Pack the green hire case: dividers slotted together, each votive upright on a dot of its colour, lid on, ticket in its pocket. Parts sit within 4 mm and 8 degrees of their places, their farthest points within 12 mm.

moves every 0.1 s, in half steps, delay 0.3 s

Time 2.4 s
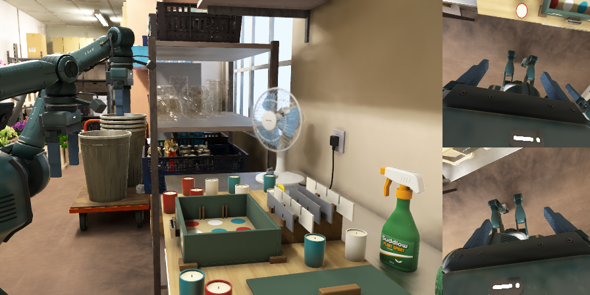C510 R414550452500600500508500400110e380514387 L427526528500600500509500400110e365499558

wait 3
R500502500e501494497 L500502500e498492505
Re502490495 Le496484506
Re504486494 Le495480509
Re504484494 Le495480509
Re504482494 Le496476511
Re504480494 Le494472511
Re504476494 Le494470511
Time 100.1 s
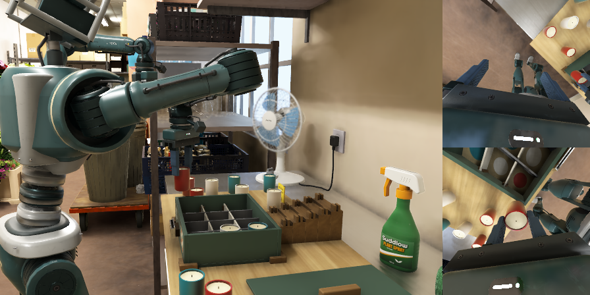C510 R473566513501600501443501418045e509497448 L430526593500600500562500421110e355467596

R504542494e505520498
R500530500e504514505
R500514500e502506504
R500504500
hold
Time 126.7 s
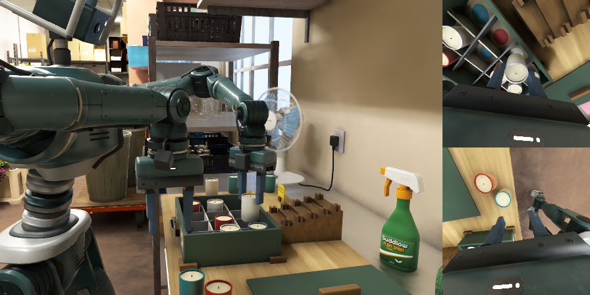C510 R477567406500600499404500473050e433508346 L518575475500600500571500430045e487501541

L501544502
L500546500
L500538500
L500526500
L500516500499500498510
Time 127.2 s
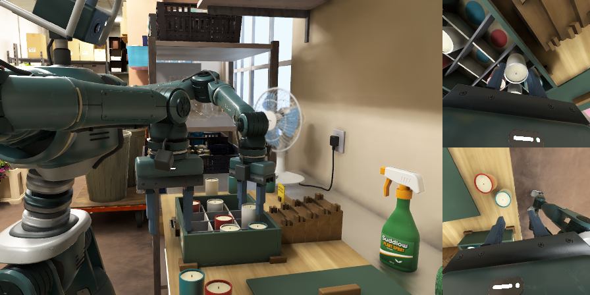C510 R477567406500600499404500473050e433508346 L518583476500600500571500430045e488504540

L500508500500500500505
L498504501
hold
L500498500
L500484500
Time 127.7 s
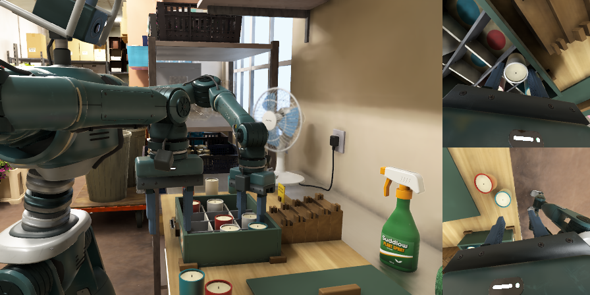C510 R477567406500600499404500473050e433508346 L518589476500600500571500430050e488508539

L501468502
L496450511
L492442526500498500510e489460529
L484456556500496500500e482460557
L475480589500496500500
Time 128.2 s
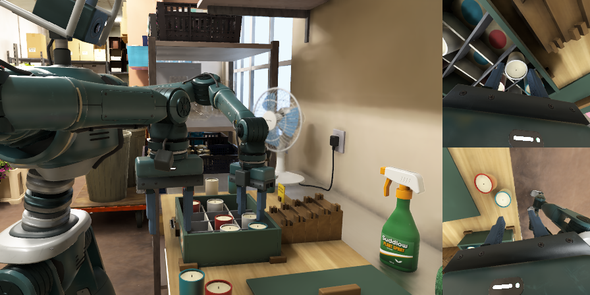C510 R477567406500600499404500473050e433508346 L518583476500600500571500430050e488505541

L469496605500496500500
L469502609500494500500
L469504606500494500500
L469504606500494500500e449496590
L469504609503494501500e442498586
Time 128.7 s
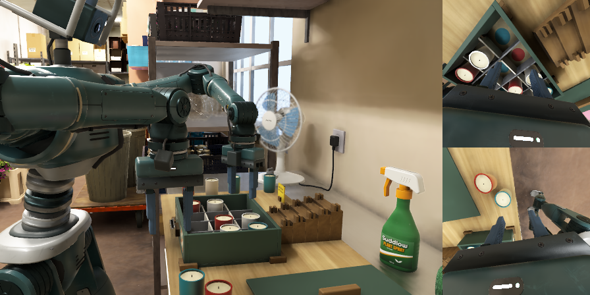C510 R477567406500600499404500473050e433508346 L512577498500600500574500433060e481498563

L469504609503494501500e435504585
L469506609501494502500e431514580
L469504606500496500500e423514577
L469504609500496500500
L468504607501494502500
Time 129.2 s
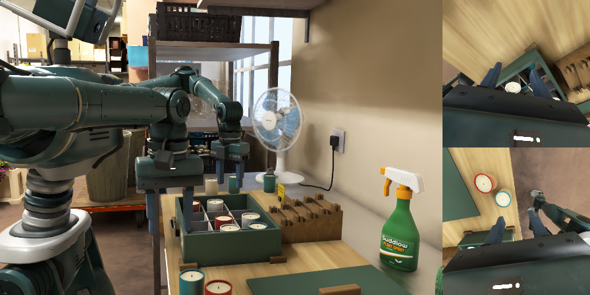C510 R477567406500600499404500473050e433508346 L504578524500600500577500437060e469499582

L468506607501494502500e410542559
L469504606503494501500e409544551
L470504604502494499500
L473504596500494500500
L477506579
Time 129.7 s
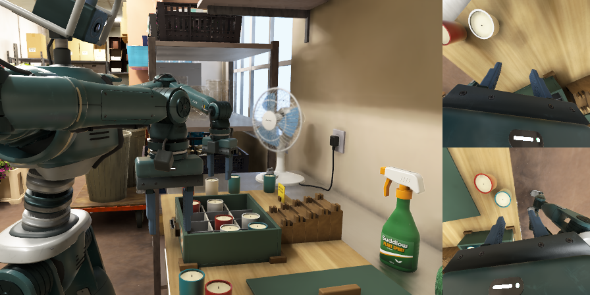C510 R477567406500600499404500473050e433508346 L497579552500600499580500440060e447505601

L482510557
L490516531503498501500
L497520512
L499514503
hold
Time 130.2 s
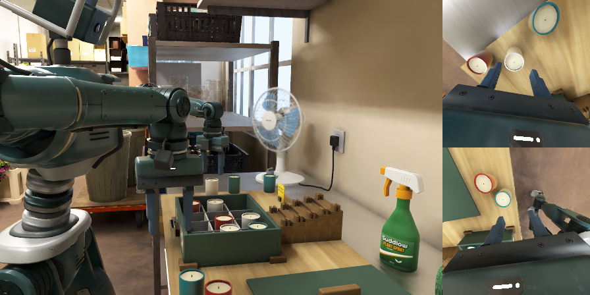C510 R477567406500600499404500473050e433508346 L491581573500600499582500443060e427515609

hold
hold
hold
L502514499
L500528500
L501536502
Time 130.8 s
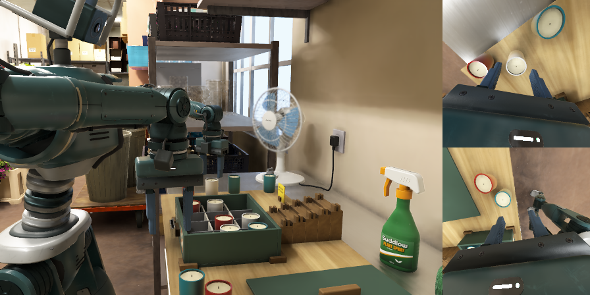C510 R477567406500600499404500473050e433508346 L491583573500600500582500443060e426515609

L501532502
L500520500
hold
hold
L500500500500500500478
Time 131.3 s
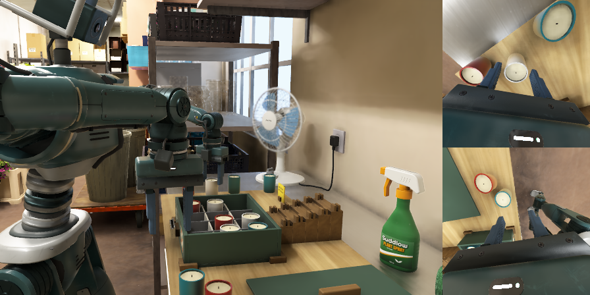C510 R477567406500600499404500473050e433508346 L491591573500600500582500443060e428516609

hold
hold
hold
L500498500
L500484500
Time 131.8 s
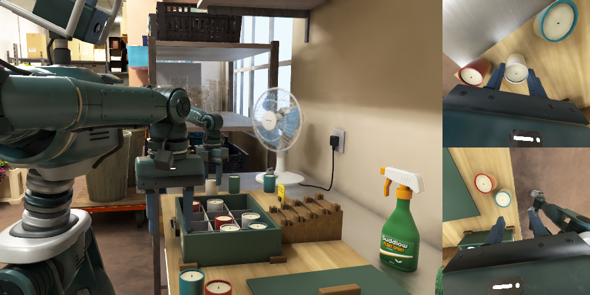C510 R477567406500600499404500473050e433508346 L491591573500600500582500443046e428516609

L498468496
L499450483
L498438466500502500500
L496438438500504500500
L492448416500506500500
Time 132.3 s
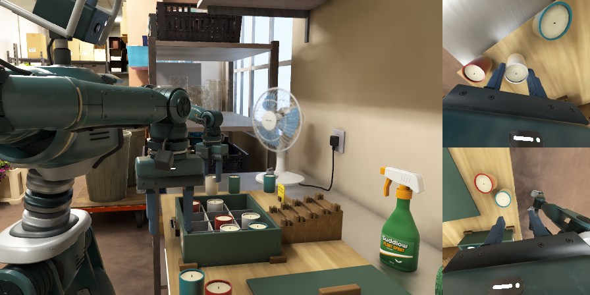C510 R477567406500600499404500473050e433508346 L490585572500600500582500443045e427515609

L491464399500506500500
L490474392500506500500
L491482390498506501500
L491484390498506501500e582460458
L490484388498506501500e586458447
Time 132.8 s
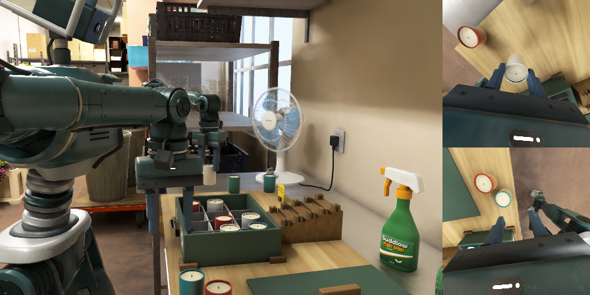C510 R477567406500600499404500473050e433508346 L488573553500600501580500440045e435511607

L490484388499506498500e584458439
L489484389499506498500
L489484390500506500500
L491484390498506501500
L491486390498506501500
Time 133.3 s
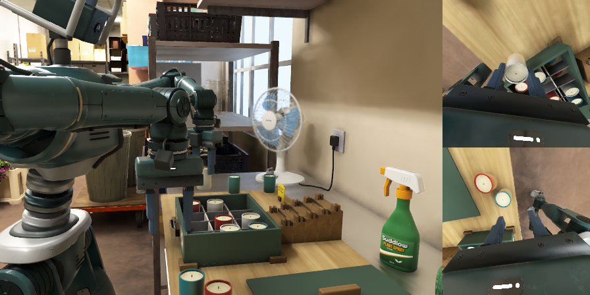C510 R477567406500600499404500473050e433508346 L485569524500600500577500436045e456501594

L492496391498506501500e561480404
L491508399500506500500
L494524419499506498500
L495536445
L499538474
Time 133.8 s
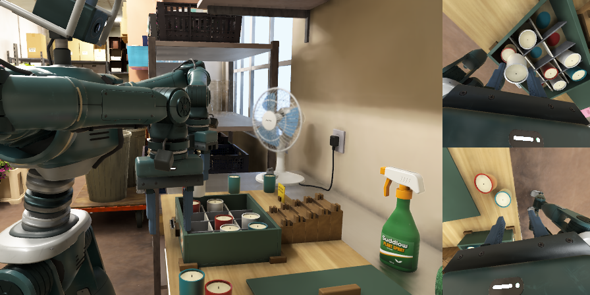C510 R477567406500600499404500473050e433508346 L482567493500600501573501431045e478494565

L501530493
L500516500
hold
L500500500
hold
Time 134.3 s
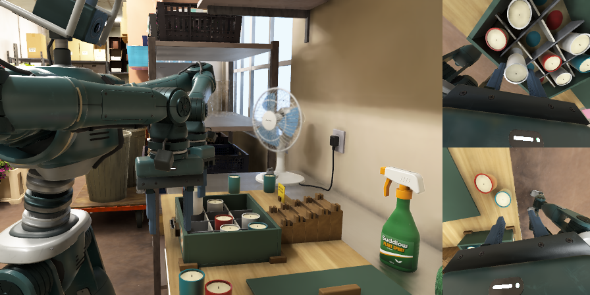C510 R477567406500600499404500473050e433508346 L481575485500600500572500430045e483498557

hold
L501510502
L500522500
L500536500
L500544500
L500544500
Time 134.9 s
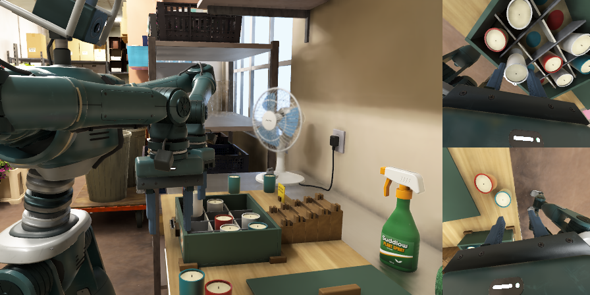C510 R477567406500600499404500473050e433508346 L481577486500600500572500430045e483498557

L500538500
L500526500e504510494
L498518501500502500510e502502495
L500508500500500500505
hold
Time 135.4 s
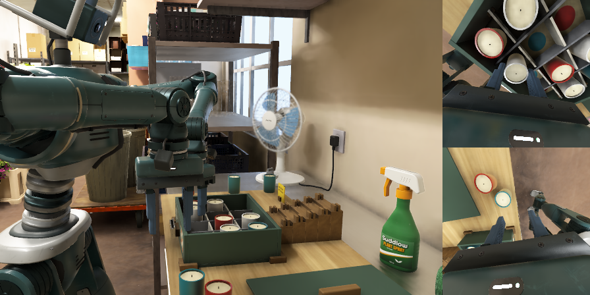C510 R477567406500600499404500473050e433508346 L481587486500600500572500430045e485504555

hold
L498498501
L498484501
L499468503
L500448513
L496440530500498500510
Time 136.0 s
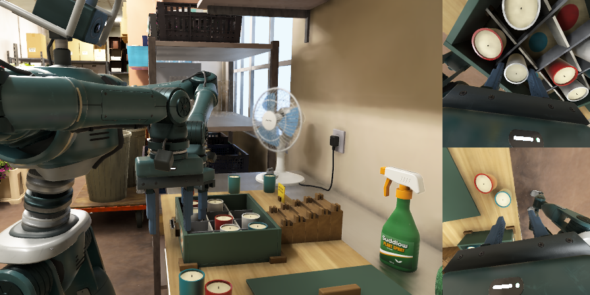C510 R477567406500600499404500473050e433508346 L481588486500600500572500430050e485504555

L491456566500496500500
L485482597500492500500
L484500613501490502500e435502609
L484504615501490502500e424510607
L484506615500492500500e410516605
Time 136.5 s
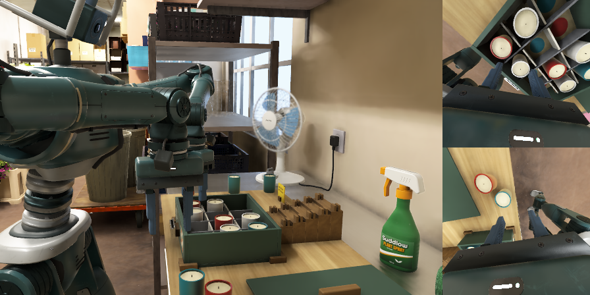C510 R477567406500600499404500473050e433508346 L480577492500600500573500431060e480499564

L483506618500492500500e395524598
L483506618502490499500
L483504618503490501500
L484504615503490501500
L484506615503492501500
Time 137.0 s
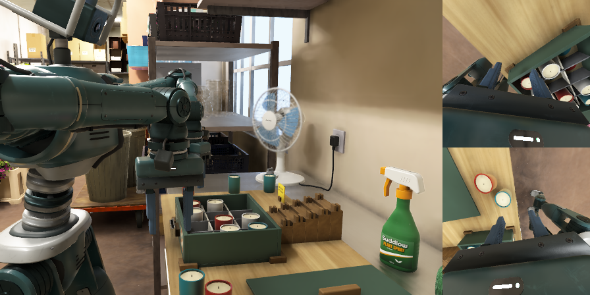C510 R477567406500600499404500473050e433508346 L476578526500600499579499438060e452504598

L483506618502492499500
L483504618500490500500
L484504613501490502500
L485504606503492501500e410546495
L488506589503492501500e430542492
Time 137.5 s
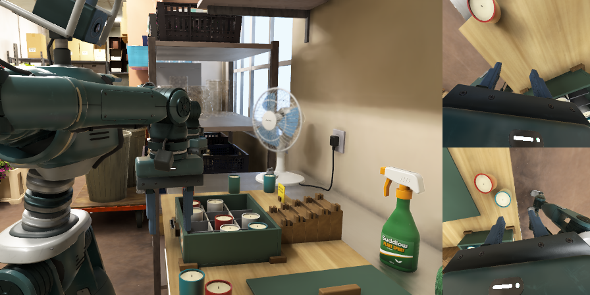C510 R477567406500600499404500473050e433508346 L473579553500600499583499444060e424516610

L491510568
L496516539
L499520516
L500514504502498499500
hold
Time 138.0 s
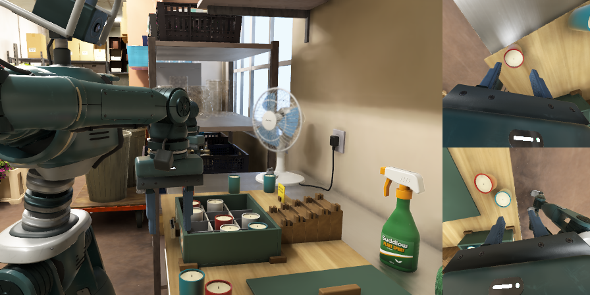C510 R477567406500600499404500473050e433508346 L469581577500600499587500450060e402527610

hold
hold
hold
L500514500
L500528500
L501536502
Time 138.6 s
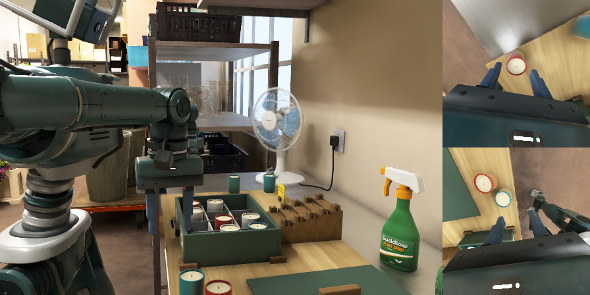C510 R477567406500600499404500473050e433508346 L469583579500600500587500451060e400528609

L503532501e510486502
L500520500
hold
hold
L500500500500500500478
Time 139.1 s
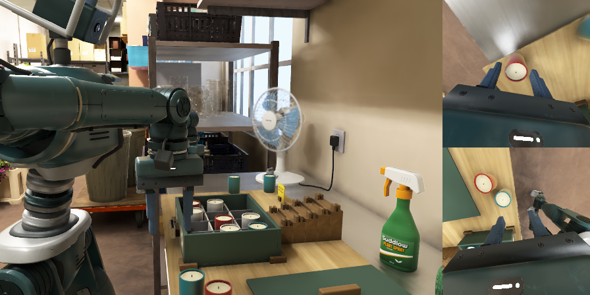C510 R477567406500600499404500473050e433508346 L469590579500600500587500451060e402526610

hold
hold
hold
L500496500
L502486499
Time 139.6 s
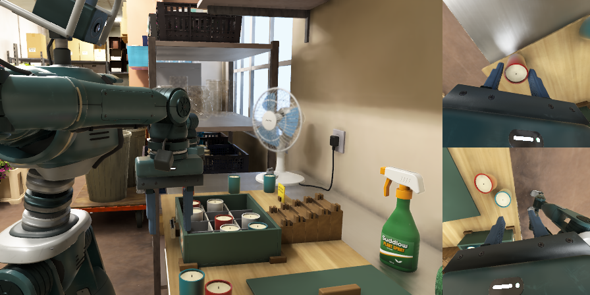C510 R477567406500600499404500473050e433508346 L469591579500600500587500451047e401526610

L503470497500500500493
L507452486500502500504
L515440471
L529440447500504500500
L541448426500508500500
